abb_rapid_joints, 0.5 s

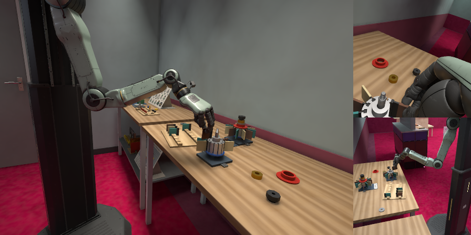R joints -44 10 105 -25 -75 59, 547 368 158, 15 31 -94, 98 -19 10, 0, tips 19 47 149, 31 66 150, 8 66 150, -14 52 67. Torso joints 768. Base. Camera 923 -236 372, -66 71 -24, 73 69 6
MoveAbsJ [-44.4,9.7,104.8,-24.6,-74.9,59.2], vmax, fine, tool0;
g_MoveTo 0.1;
Set_thumb [19.3,46.7,148.8];
Set_index [31.1,65.8,150.2];
Set_middle [8.3,66.0,149.7];
Set_ring [-14.3,51.9,67.3];
Set_torso [767.8];
Set_base [0.0,0.0,0.0];

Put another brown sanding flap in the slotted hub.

MoveAbsJ [-42.6,9.3,103.1,-23.7,-72.0,58.3], vmax, fine, tool0;
g_MoveTo 0.0;
Set_thumb [21.1,63.0,143.2];
Set_index [28.8,58.4,148.0];
Set_middle [7.2,58.9,146.0];
Set_ring [-14.3,52.0,67.3];
Set_base [-0.2,0.0,0.0];
